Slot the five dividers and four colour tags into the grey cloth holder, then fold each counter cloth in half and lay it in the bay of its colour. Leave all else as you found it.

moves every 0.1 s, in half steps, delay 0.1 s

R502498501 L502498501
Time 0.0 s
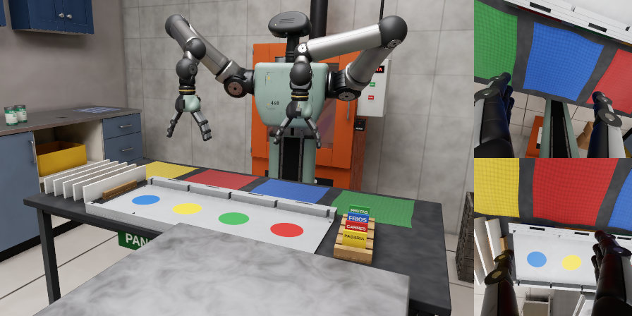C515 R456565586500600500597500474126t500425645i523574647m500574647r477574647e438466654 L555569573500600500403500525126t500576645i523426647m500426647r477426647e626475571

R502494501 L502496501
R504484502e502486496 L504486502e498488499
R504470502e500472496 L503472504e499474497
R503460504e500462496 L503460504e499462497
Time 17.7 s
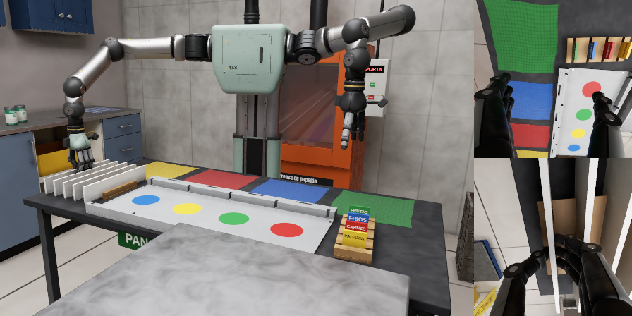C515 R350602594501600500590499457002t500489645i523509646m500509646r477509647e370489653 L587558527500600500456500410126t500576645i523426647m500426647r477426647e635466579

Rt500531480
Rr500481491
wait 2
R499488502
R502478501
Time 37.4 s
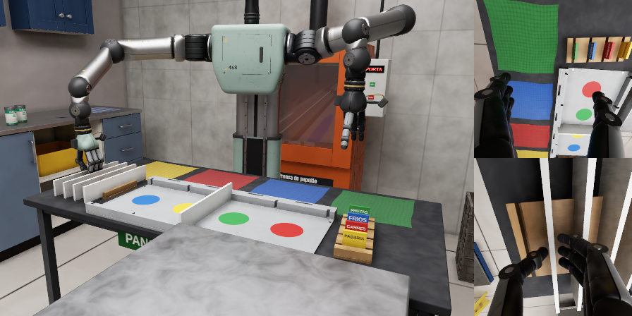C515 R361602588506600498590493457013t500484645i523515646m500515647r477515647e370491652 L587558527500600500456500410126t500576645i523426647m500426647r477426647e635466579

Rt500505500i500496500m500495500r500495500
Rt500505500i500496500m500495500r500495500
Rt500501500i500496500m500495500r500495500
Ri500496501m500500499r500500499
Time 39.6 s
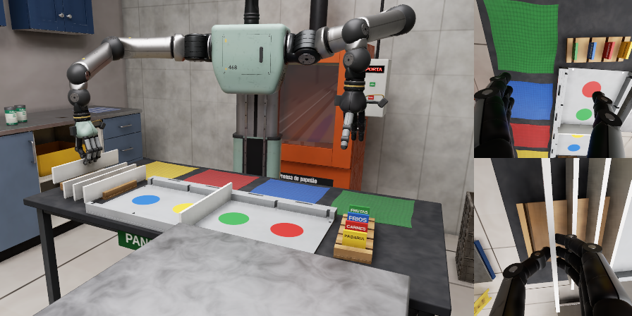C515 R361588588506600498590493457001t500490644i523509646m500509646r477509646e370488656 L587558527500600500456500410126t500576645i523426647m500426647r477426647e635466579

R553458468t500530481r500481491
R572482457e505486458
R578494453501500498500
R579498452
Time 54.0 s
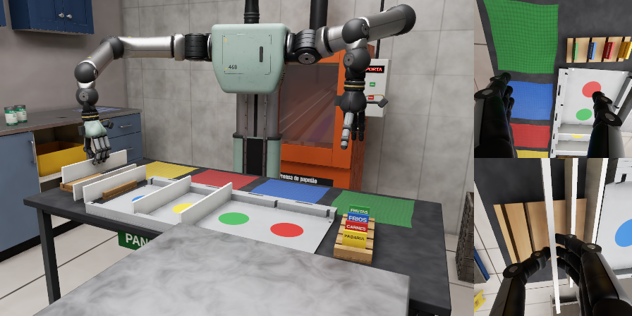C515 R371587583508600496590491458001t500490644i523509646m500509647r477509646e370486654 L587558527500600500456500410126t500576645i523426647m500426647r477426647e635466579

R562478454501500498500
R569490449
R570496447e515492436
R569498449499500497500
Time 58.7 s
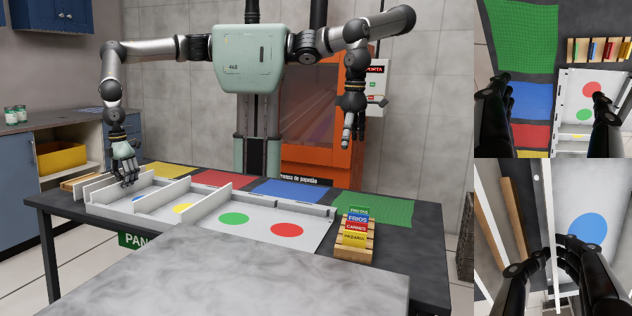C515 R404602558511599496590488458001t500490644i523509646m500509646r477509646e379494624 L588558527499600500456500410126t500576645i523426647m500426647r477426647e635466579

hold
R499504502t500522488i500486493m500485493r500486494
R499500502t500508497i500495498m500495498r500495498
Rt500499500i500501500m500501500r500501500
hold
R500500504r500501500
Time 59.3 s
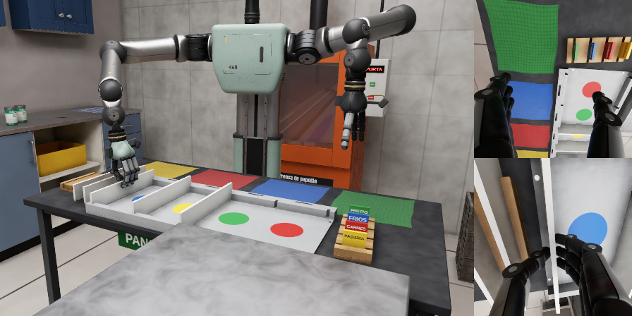C515 R404602558511599496590488458004t500488645i523510647m500510647r477510647e379494624 L588558527500600500456500410126t500576645i523426647m500426647r477426647e635466579

Rt500500499i500501500m500501500
R501500503t500498500i500503500m500503500r500503500
Rt500493500i500507500m500508500r500507500
Rt500492500m500506500
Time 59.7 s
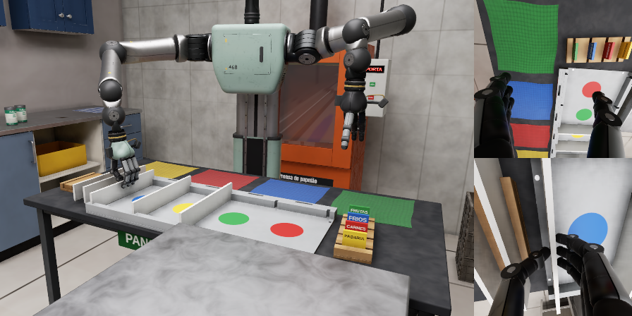C515 R404602558511599496590488458008t500486644i523513647m500513647r477512647e379494624 L588558527500600500456500410126t500576645i523426647m500426647r477426647e635466579

Rt500495500i500504500r500504500
Ri500501500
R501494503
R499484502
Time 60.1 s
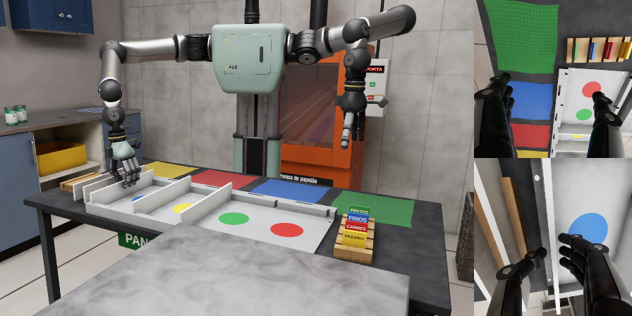C515 R404602559511599496590488458019t500481645i523518647m500518647r477517647e379494624 L588558527500600500456500410126t500576645i523426647m500426647r477426647e635466579

R499474502
R499466502
R498454504
R495442506
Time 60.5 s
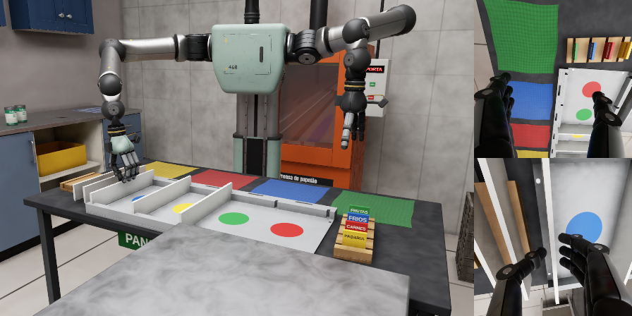C515 R404596559511599496590488458019t500481645i523518647m500518647r477517647e378492625 L588558527500600500456500410126t500576645i523426647m500426647r477426647e635466579

R479446521
R457468544501500503500
R439486557e479486552
R433494561501500503500
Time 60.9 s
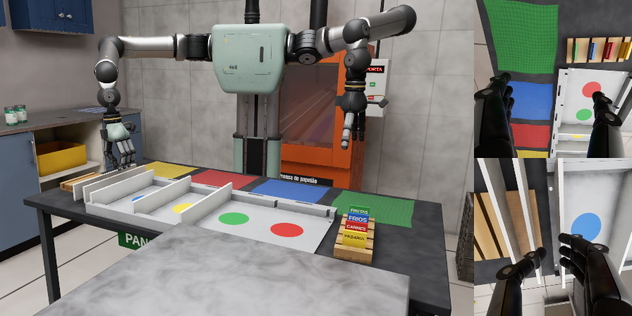C515 R397587565510599496590489458019t500481645i523518647m500518647r477517647e375488633 L588558527499600500456500410126t500576645i523426647m500426647r477426647e635466579

R437502561501500503500
R442514556503500504500
R457528544
R479540521
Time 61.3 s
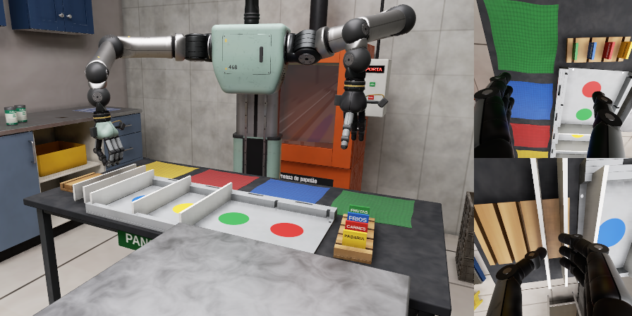C515 R384589577508600497590491458019t500481645i523518647m500518647r477517647e371487645 L587558527500600500456500410126t500576645i523426647m500426647r477426647e635466579

R494540508
R501530503
R501524503
R501520503
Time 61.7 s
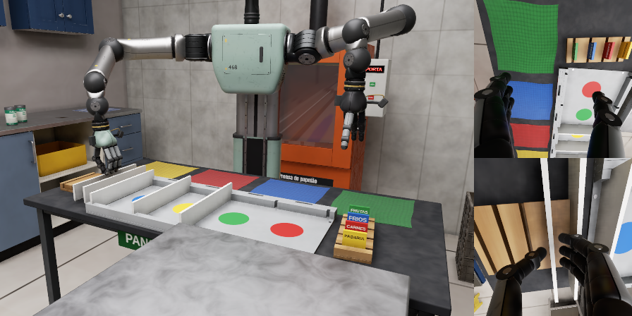C515 R382597578508600497590491458019t500481645i523518647m500518647r477517647e371490645 L587558527500600500456500410126t500576645i523426647m500426647r477426647e635466579

R501520503
R501518503
R502512501
hold
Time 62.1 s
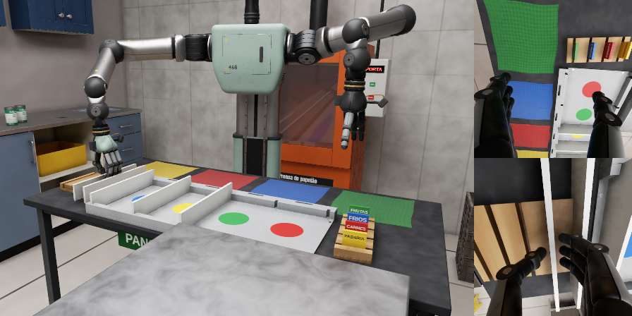C515 R382601578508600497590491458019t500481645i523518647m500518647r477517647e372492644 L588558527500600500456500410126t500576645i523426647m500426647r477426647e635466579

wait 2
Rt500503501i500496500m500496500r500496500
Rt500504501i500495500m500494500r500495500
Rt500504500i500495500m500494500r500495500
Rt500506500i500494500m500494500r500495500
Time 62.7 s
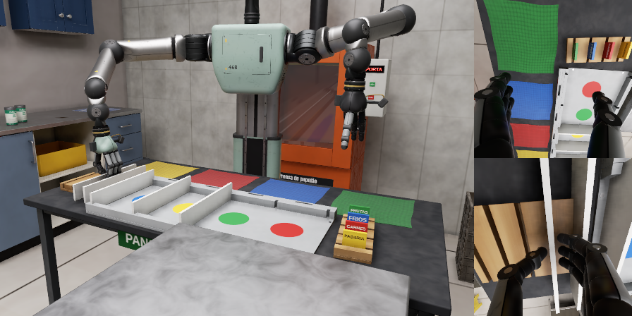C515 R382602578508600497590491458015t500482645i523515647m500515647r477515647e372492644 L588558527500600500456500410126t500576645i523426647m500426647r477426647e635466579

Rt500506500i500494500m500494500r500495500
Rt500505500i500494500m500494500r500495500
Rt500501500i500499500m500498500r500495500
Rt500507497i500496498m500495498r500497499
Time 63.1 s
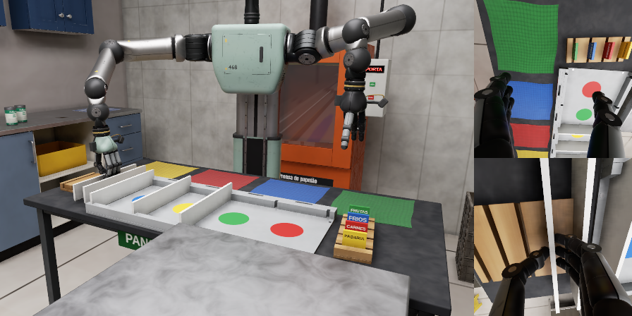C515 R382602578508600497590491458005t500487646i523509647m500509648r477510647e372492644 L588558527500600500456500410126t500576645i523426647m500426647r477426647e635466579

Rt500520490i500490495m500489495r500491496
Rt500531481i500484492m500483491r500485492
Rt500533479i500482491m500481490r500483491
hold
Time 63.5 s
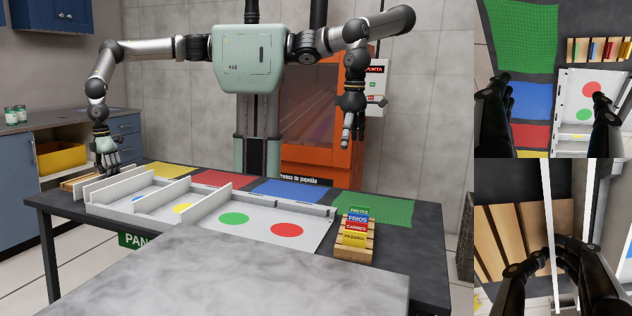C515 R382602578508600497590491458001t500488645i523508646m500508647r477508647e372492644 L587558527500600500456500410126t500576645i523426647m500426647r477426647e635466579

hold
R500490500
R500482500
R501476503
R501474503
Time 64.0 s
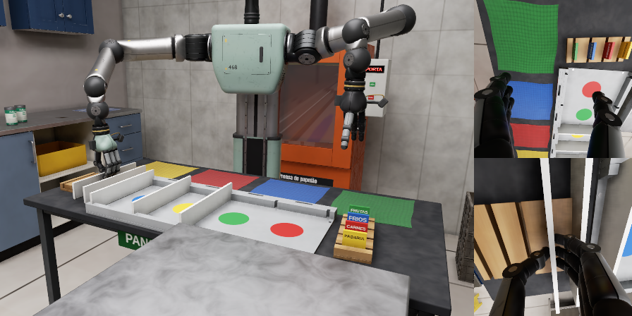C515 R382600578508600497590491458001t500489645i523508646m500508647r477508646e372492644 L587558527500600500456500410126t500576645i523426647m500426647r477426647e635466579

R501470503
R499464502e499480502
R500454500e498482504
R502444501e498482508
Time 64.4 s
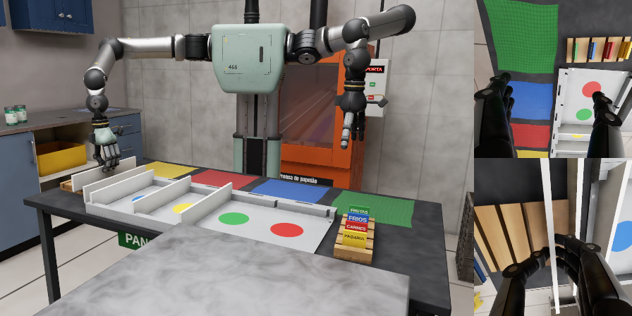C515 R382593578508600497590491458001t500489644i523508646m500508647r477508646e371489646 L587558527500600500456500410126t500576645i523426647m500426647r477426647e635466579

R502442501
R502448501
R502462501
R502476501
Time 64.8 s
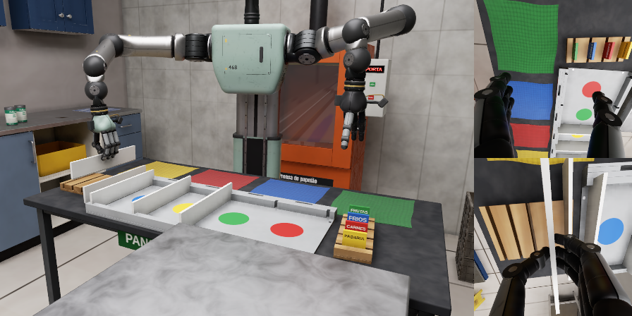C515 R382582578508600497590491458001t500489644i523508646m500508647r477508646e370485649 L588558527500600500456500410126t500576645i523426647m500426647r477426647e635466579

R502486501
hold
hold
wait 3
B502506500
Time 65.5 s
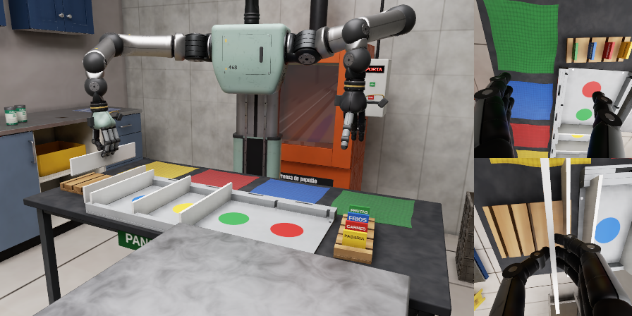C515 R382580578508600497590491458001t500489644i523508646m500508647r477508646e370484649 L587558527500600500456500410126t500576645i523426647m500426647r477426647e635466579

B504516501
B507529501
B510539502
B512548502
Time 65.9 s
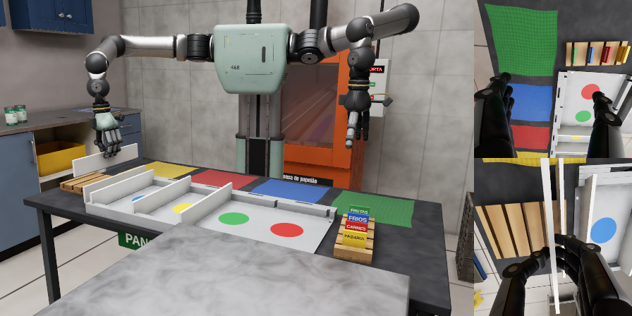C515 R389580574509600497590491458001t500489644i523508646m500508647r477508646e381484643 L594557524500600500456500410126t500576645i523426647m500426647r477426647e646466574

B513555503
B515560503
B516562503
B515561503
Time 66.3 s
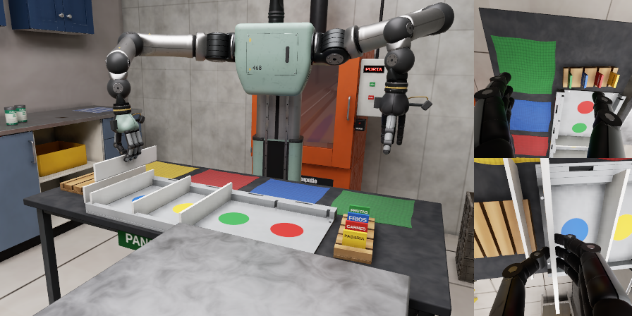C515 R410580562508600497591491459001t500489644i523508646m500508647r477508646e398484633 L616558513500600500457500410126t500576645i523426647m500426647r477426647e663466565

B514559503
B514554503
B512548502
B510539502
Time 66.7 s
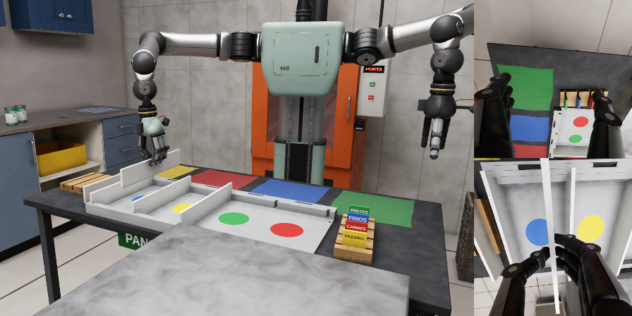C515 R435580548508600497591492459001t500489644i523508646m500508647r477508646e421484619 L641558501499600500458500409126t500576645i523426647m500426647r477426647e688466554

B507529501
B504517501
B501507500
hold
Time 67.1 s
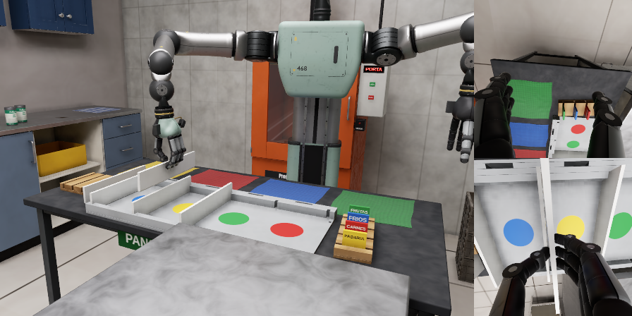C515 R448579541508600498591492460001t500489644i523508646m500508647r477508646e434484612 L654558495499600500458500409126t500576645i523426647m500426647r477426647e700466548

R496500505t500531481r500482491
hold
hold
hold
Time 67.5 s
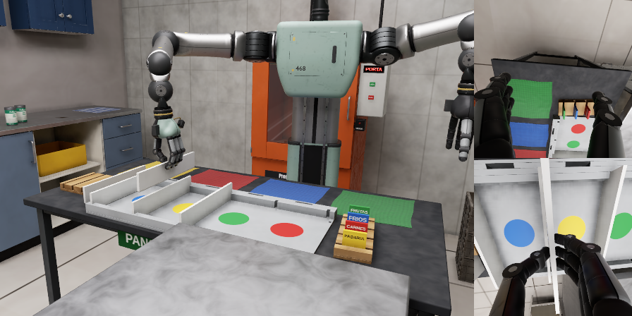C515 R446580542508600497591491460001t500489645i523508646m500508647r477508646e434484612 L653558495500600500458500409126t500576645i523426647m500426647r477426647e700466548

hold
hold
hold
R510498498
